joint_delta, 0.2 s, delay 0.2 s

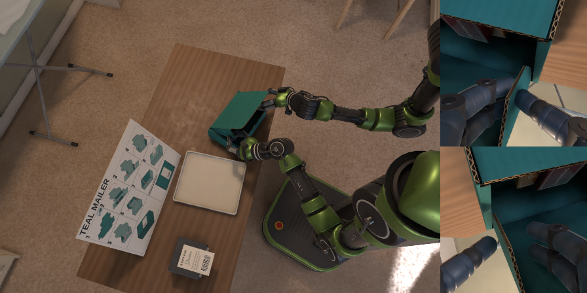R joints -21 -19 114 -48 -62 -38, 516 -139 114, 82 25 -51, -14 96 24, 27, tips 0 -24 145, 12 20 147, -12 20 147. L joints -32 -13 109 -50 -67 -34, 527 57 114, 80 -32 -51, 23 94 -25, 0, tips 0 8 144, 12 -6 146, -12 -6 146. Torso joints 698. Base. Camera 307 486 1197, 20 -31 -93, -86 -52 -1

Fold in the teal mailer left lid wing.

R501493509503500497499t500502500i500501500m500501500 L500501499501501498500t500485493i500516491m500514492 B500500500
